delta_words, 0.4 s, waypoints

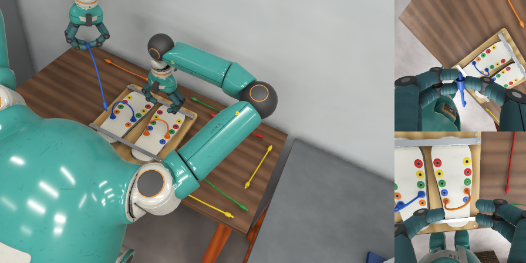R 15 815 771, 10 99 1, 90 -8 -44, 42, tips 0 -30 129, 12 29 131, -12 29 131. L -227 682 855, -7 100 -1, 93 7 36, 6, tips 0 14 129, 12 -10 130, -12 -10 131. Base. Camera 1752, 12 76 64, 99 -15 0

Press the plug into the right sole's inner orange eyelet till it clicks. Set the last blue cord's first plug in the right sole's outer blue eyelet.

R right 33 up 4 near 16 tipaway 4 cw 24 tipright 2 open 1t500500500i500500500m500501500 L right 47 up 1 near 71 tipaway 2 ccw 32 tipleft 2 close 6t500495497i500504498m500504498 B501499500
